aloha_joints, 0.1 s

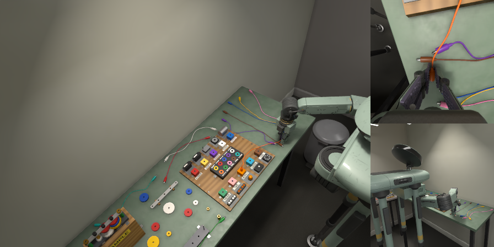R joints 103 105 -85 134 -76 84 130, 508 -191 20, 0 0 -100, 99 -17 0, 12. Torso joints 583. Base. Camera 208 680 1129, 53 -42 -73, -72 -68 -14
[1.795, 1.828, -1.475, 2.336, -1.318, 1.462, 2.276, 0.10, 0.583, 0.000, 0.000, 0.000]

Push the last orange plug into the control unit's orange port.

[1.802, 1.846, -1.433, 2.327, -1.276, 1.481, 2.267, 0.08, 0.583, 0.000, 0.000, 0.000]
